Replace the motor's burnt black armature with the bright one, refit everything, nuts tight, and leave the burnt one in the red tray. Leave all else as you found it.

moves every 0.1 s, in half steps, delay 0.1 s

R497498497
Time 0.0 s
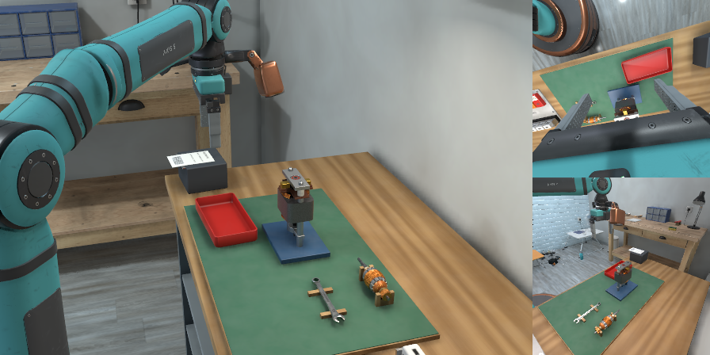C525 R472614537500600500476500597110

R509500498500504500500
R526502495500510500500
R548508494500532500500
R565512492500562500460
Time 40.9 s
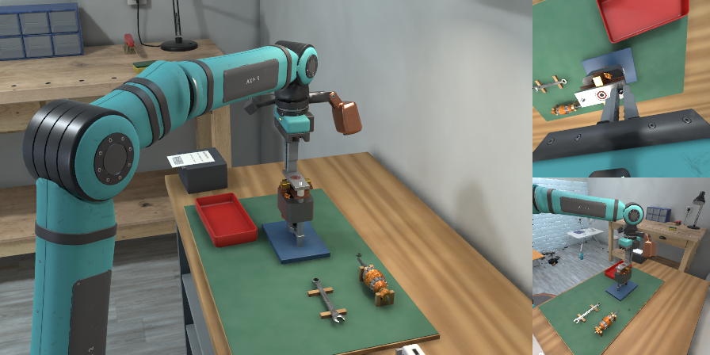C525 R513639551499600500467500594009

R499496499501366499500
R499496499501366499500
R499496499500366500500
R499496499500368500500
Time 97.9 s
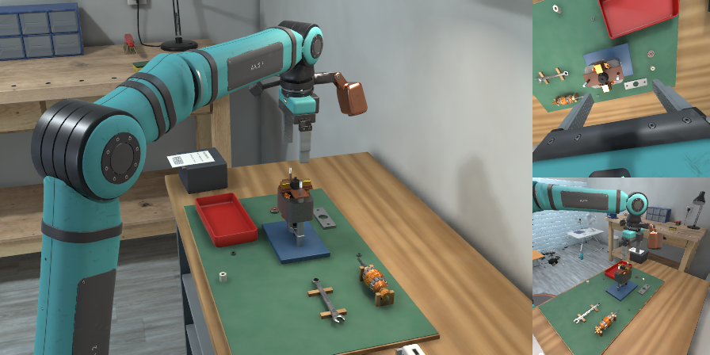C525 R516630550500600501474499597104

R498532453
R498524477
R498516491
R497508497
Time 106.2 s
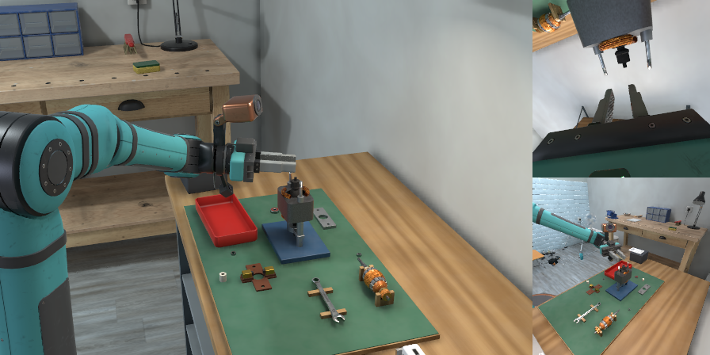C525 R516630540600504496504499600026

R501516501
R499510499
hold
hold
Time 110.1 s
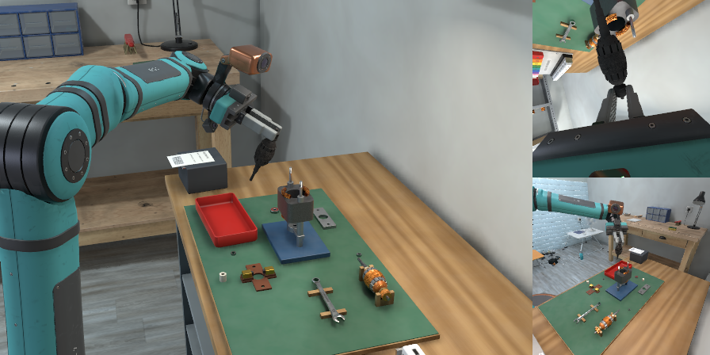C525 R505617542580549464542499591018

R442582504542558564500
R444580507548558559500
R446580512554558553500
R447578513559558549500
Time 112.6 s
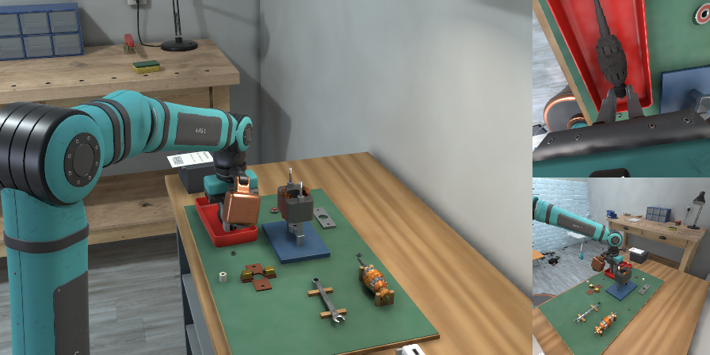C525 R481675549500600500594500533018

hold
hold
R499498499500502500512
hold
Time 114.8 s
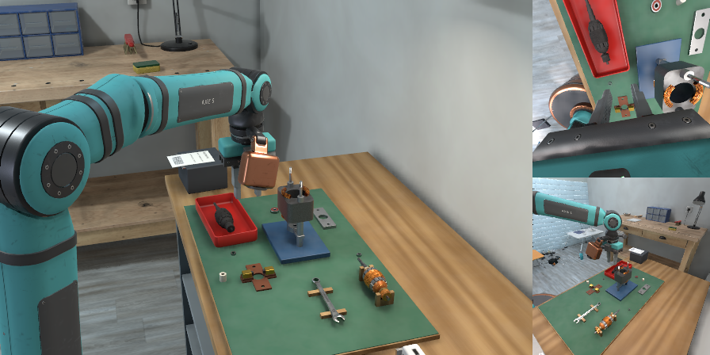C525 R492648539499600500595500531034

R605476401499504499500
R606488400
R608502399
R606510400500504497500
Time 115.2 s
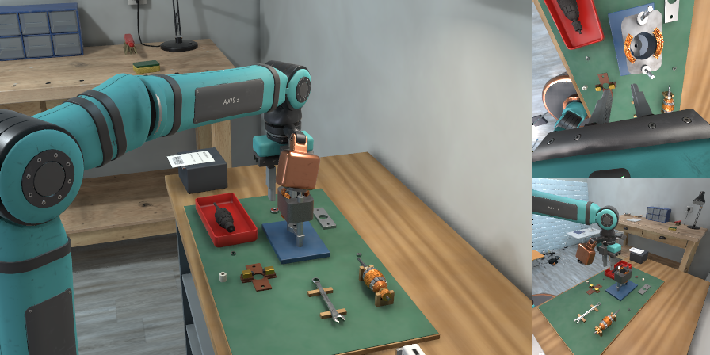C525 R510642523499600500595501530034

R606520400
R605528401
R605538401499504499500
R605546404
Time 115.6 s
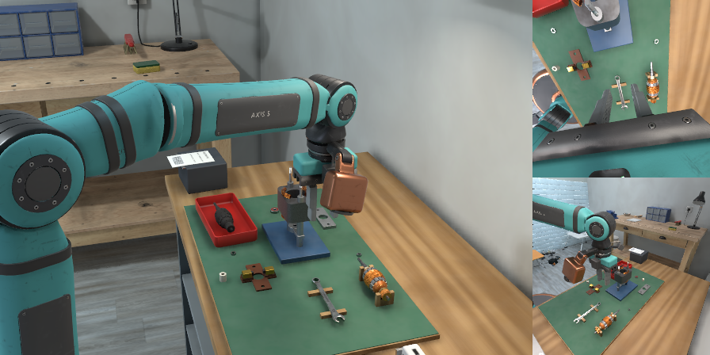C525 R529645506500600501596500528034

R600558408
R593566412499502499500
R577576427
R558578445
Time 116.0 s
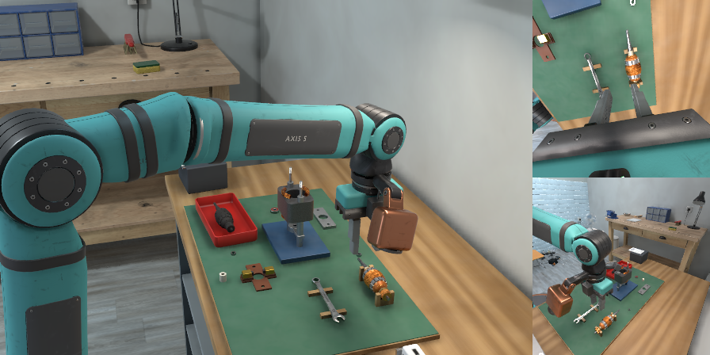C525 R547655490500600501596500527034

R533566467
R515546484
R503526494
hold
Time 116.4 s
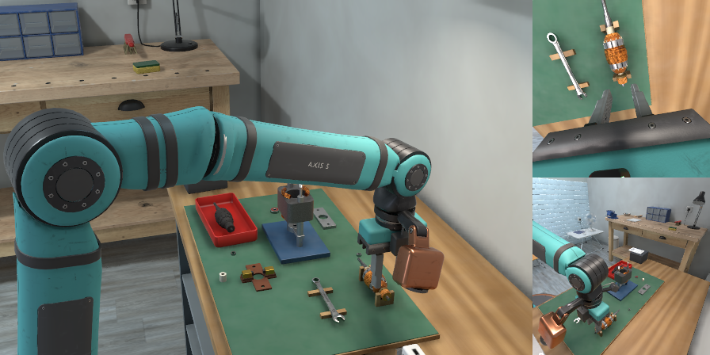C525 R555666482500600500596500526034

R499504499
hold
hold
hold
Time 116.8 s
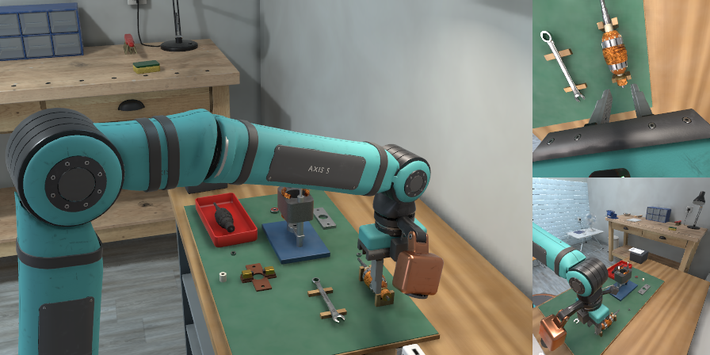C525 R555668482500600500596500526034

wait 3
R503506500
R506514500
R506524500
R501528499
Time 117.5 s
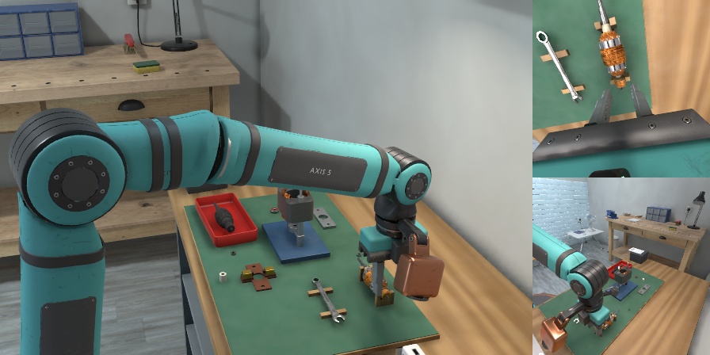C525 R556670483500600500596500526034

R499526499
R499520499
R499512499
hold
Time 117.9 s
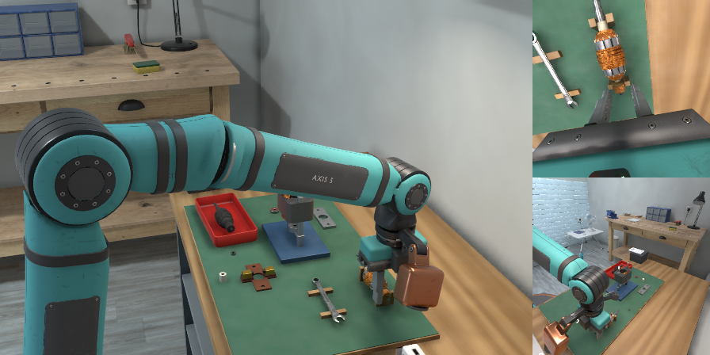C525 R556675483500600500596500526034

hold
hold
R499496499500502500466
hold
hold
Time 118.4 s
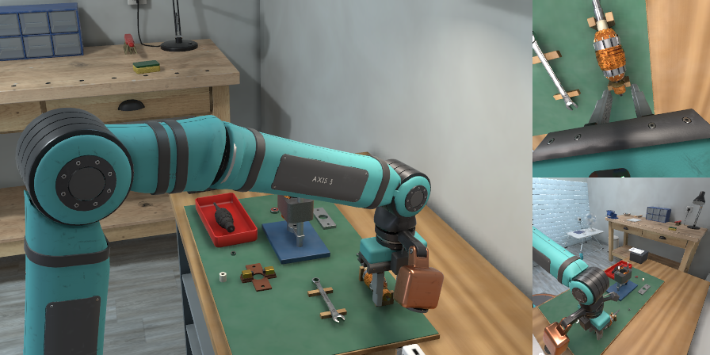C525 R556675483500600500597500526029

hold
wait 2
R499488499492500497500
R499476501482500495500
R498462504465500491500
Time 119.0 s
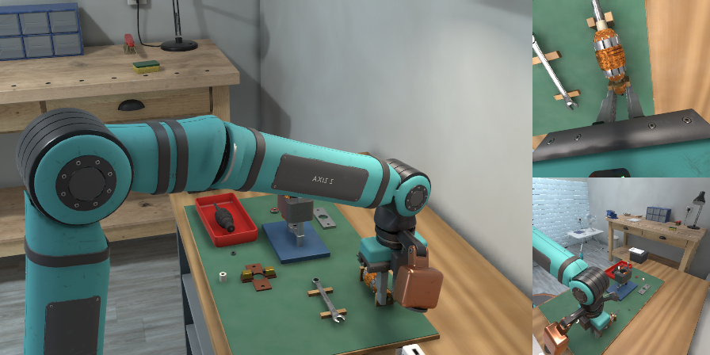C525 R556675482500600499597500525018

R497450508451500488500
R494442514440500485500
R493436520436500483500
R492434527433500483500
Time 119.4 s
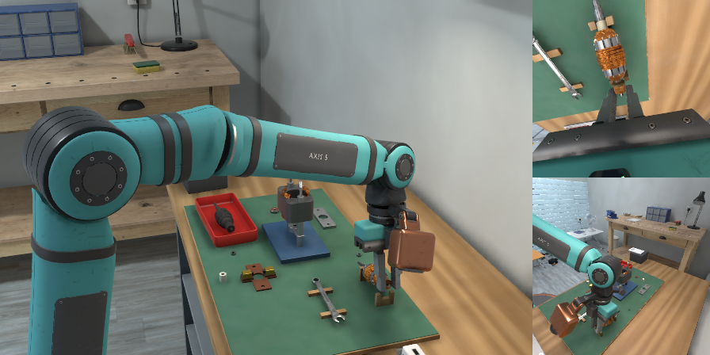C525 R556668484507596472597500526018

R491436532431500481500
R488436538431500481500
R487434545433500483500
R487434548437500484500
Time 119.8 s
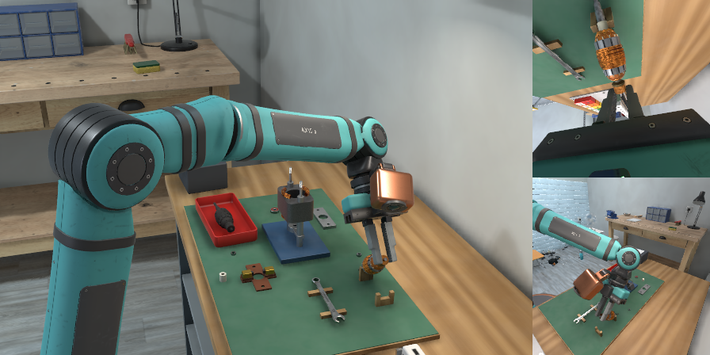C525 R555657489517575436597500526018

R487432548444498486500
R490424539459492488500
R494416532469484490500
R496400537469472487500
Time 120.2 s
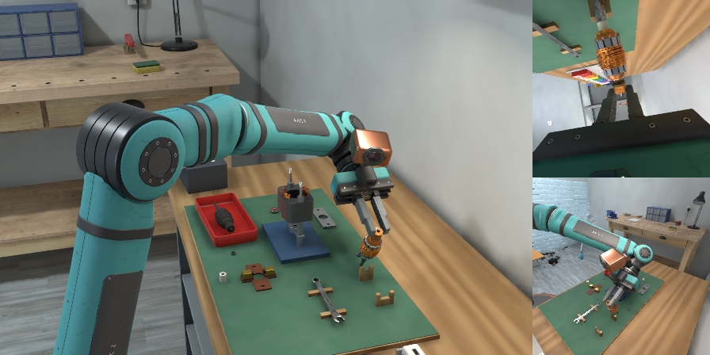C525 R553645498524547415596500528018

R492392551463460483500
R481394566454452477500
R471398569453446472500
R466402561463436474500
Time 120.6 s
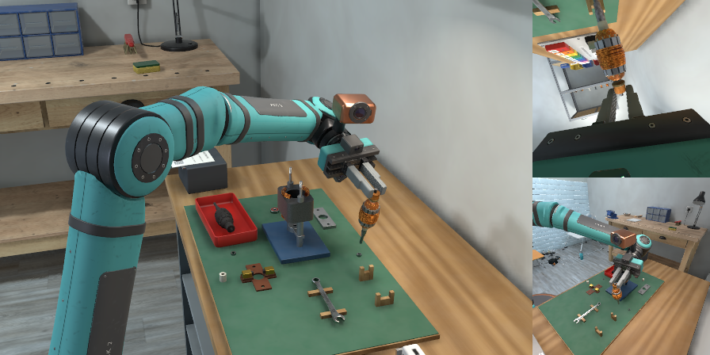C525 R551628506546526415588499547018

R464400552475424479500
R457392545487412485500
R451390547495404491500
R438398557499406496500
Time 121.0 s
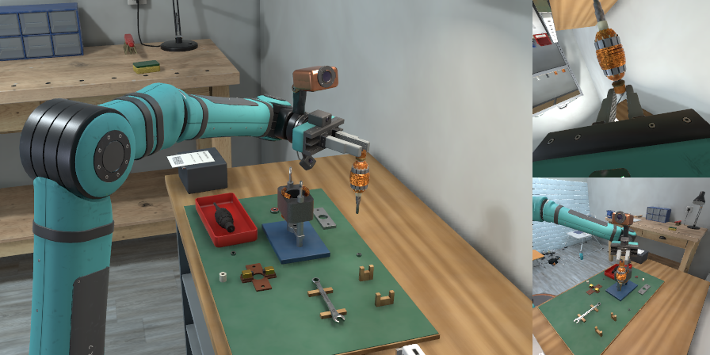C525 R545610517580503440560500580018

R425412566500416500500
R413442577500438500500
R407474579500460500500
R413512577500478500500
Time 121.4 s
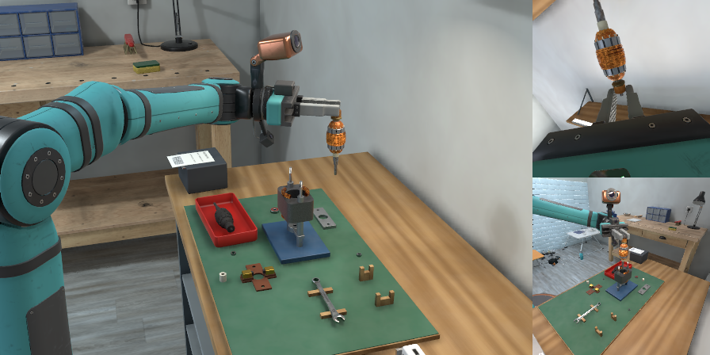C525 R533595528599501486514500599018

R422534566
R443542547
R463536528
R483522511
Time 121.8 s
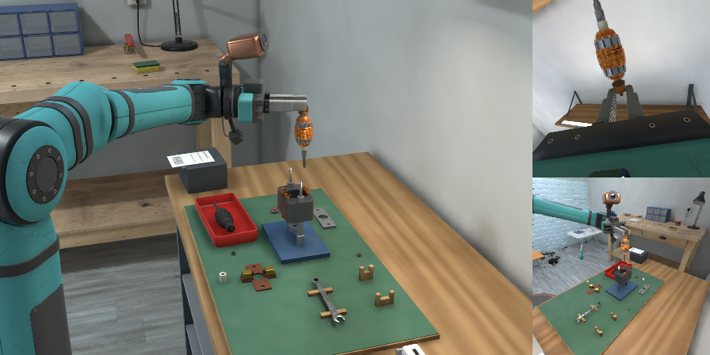C525 R519598541600501496504500600018

hold
hold
hold
R499512499
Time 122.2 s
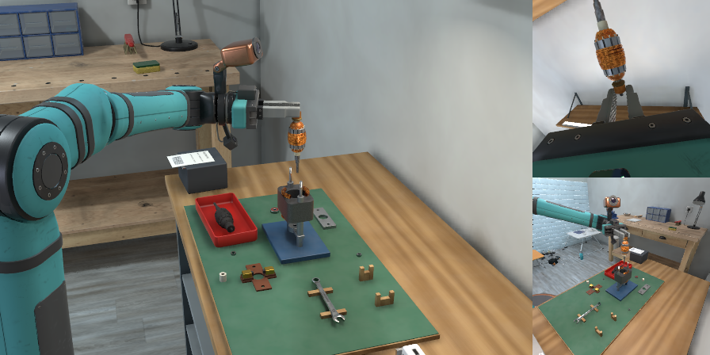C525 R517602542600501495505500600018

R499530499500500503500
R499556499
R499574499501500504500
R499584499
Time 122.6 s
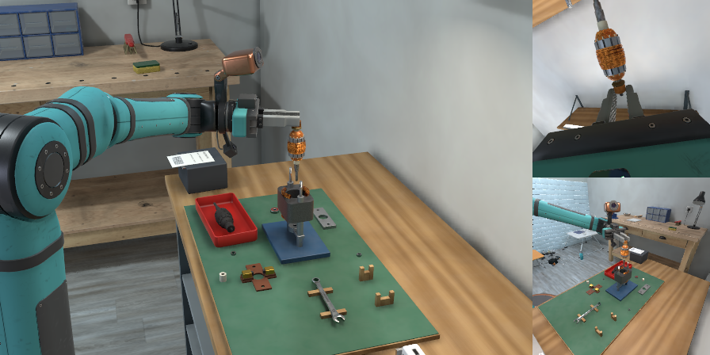C525 R517608542600502496504500600018

R499580499
R497562497
R499542496
R499520496
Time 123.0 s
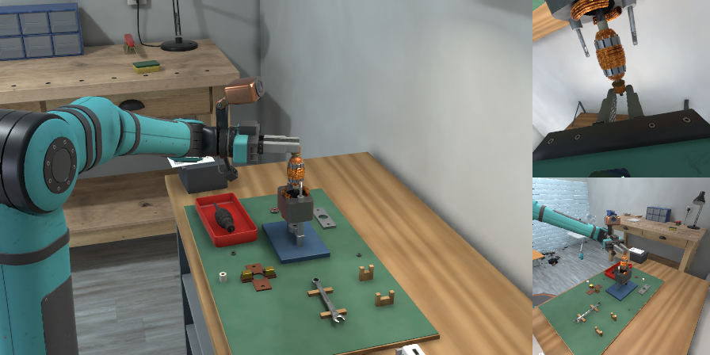C525 R517622543600503496504500600018

R499508499
R499502499
hold
hold
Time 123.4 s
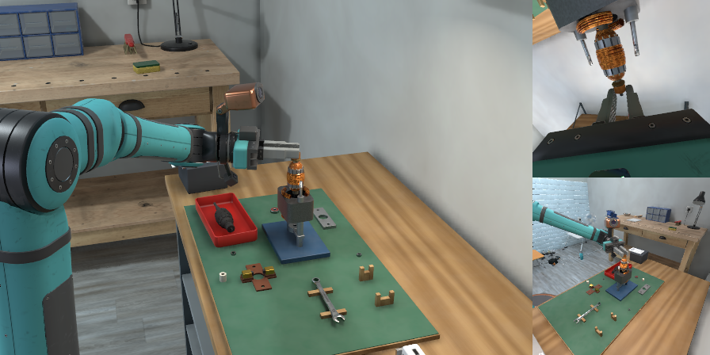C525 R517624543600504495505500600018

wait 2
R497500497
R497506497
R499508499
R499510499
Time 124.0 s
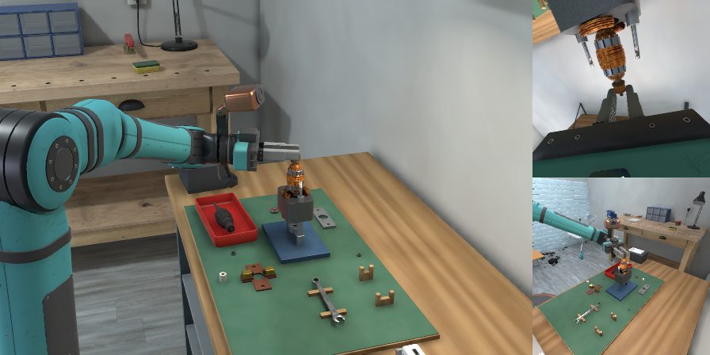C525 R517625543600504495505500600018

R499510499
R497510497
R497508497
R499508496
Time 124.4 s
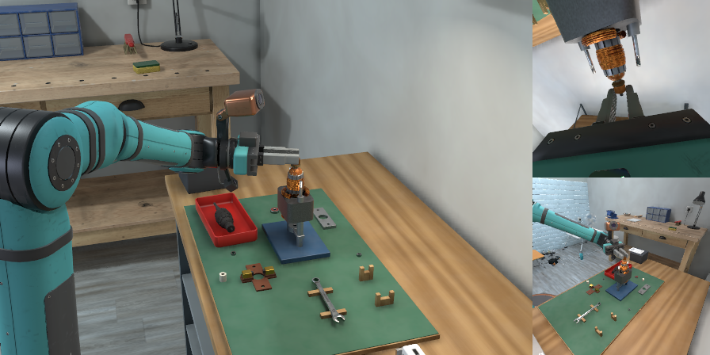C525 R517628543600504495505500600018

R500510497
R500510497
R499510499
R497508497
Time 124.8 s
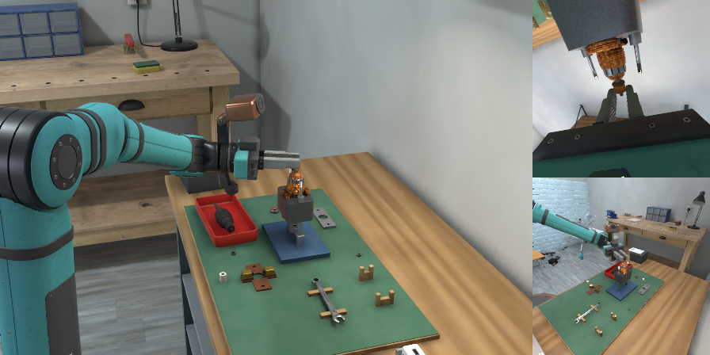C525 R517630543600504495505500600018

R497510497
R497510497
R499510499
R499508499
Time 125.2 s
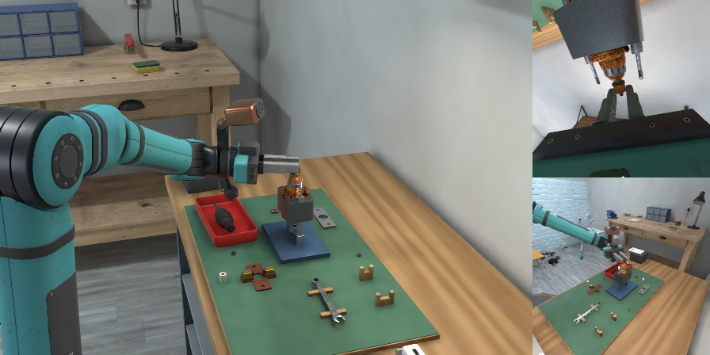C525 R517633543600504495505500600018

R499508499
R499508499
R499510499
R497510497
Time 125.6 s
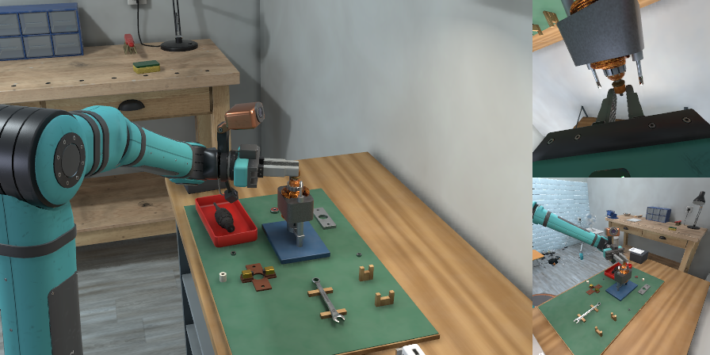C525 R517635543600504495505500600018

R499510496
R499510496
R500510497
R499510499
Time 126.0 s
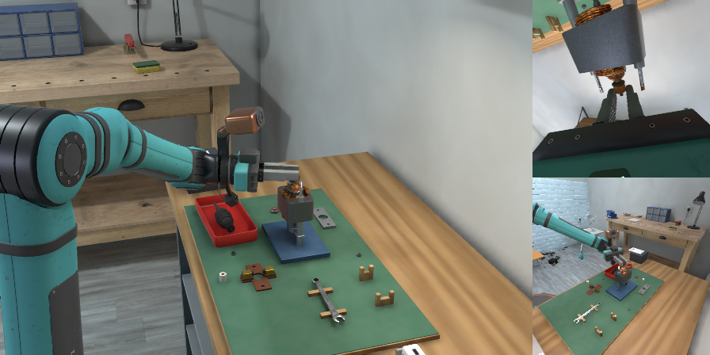C525 R517637542600504496505500600018

R499510499
R499510499
R499508499
R499508499
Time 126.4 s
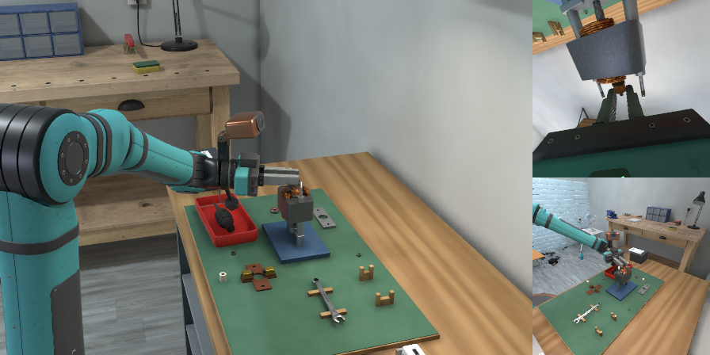C525 R517640543600504496505500600018

hold
hold
R499496499
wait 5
R499496496500500500510
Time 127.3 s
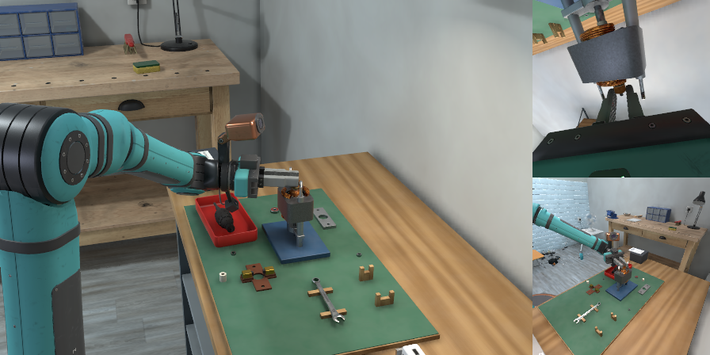C525 R517640543600504495505500600018

R499496496500500500509
hold
hold
hold
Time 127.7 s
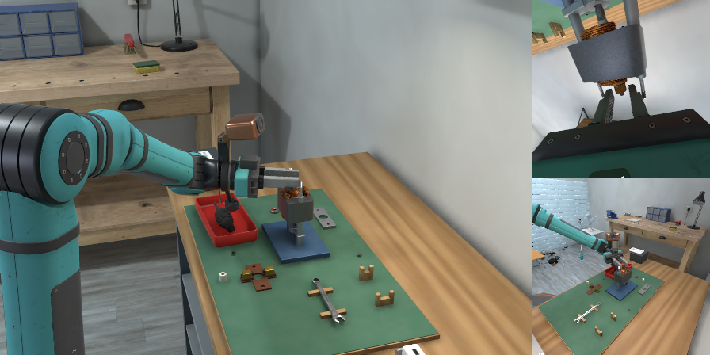C525 R517640542600504495505500600027

hold
hold
R499480499
R499464499
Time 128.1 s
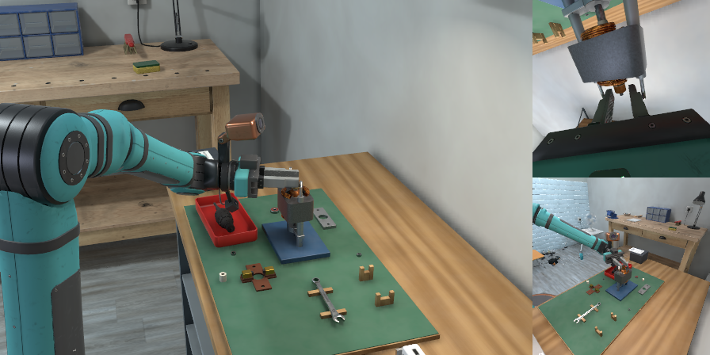C525 R517640543600504495505500600027

R497448497
R496444493500500503500
R490450480500498508500
R482464462501496518540
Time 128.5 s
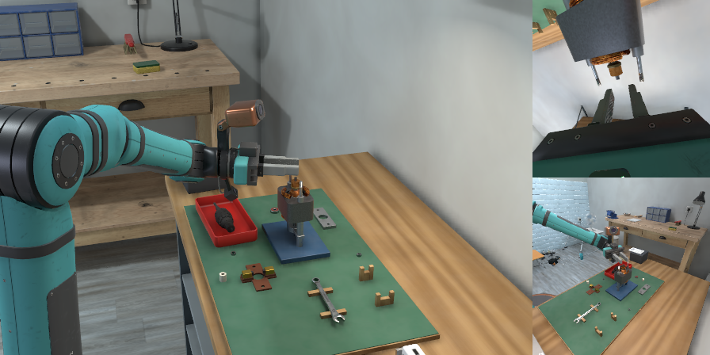C525 R517632542600505495505500600027

R473488444503494536540
R469512433502490552540
R466530431500488565540
R463542433500486571522
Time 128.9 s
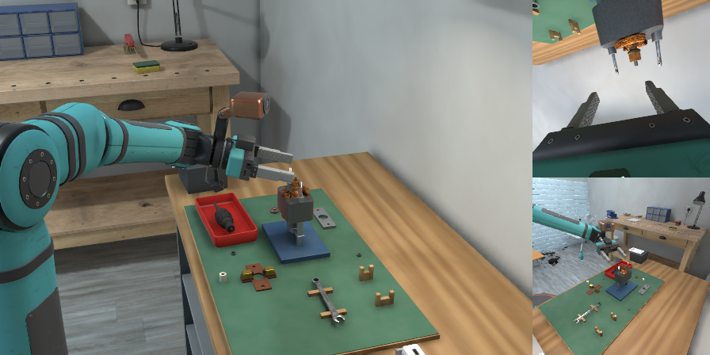C525 R513631533596528499500500600091

R462552437500484574500
R460558442498484575500
R460562444495484575500
R460564447492486575500
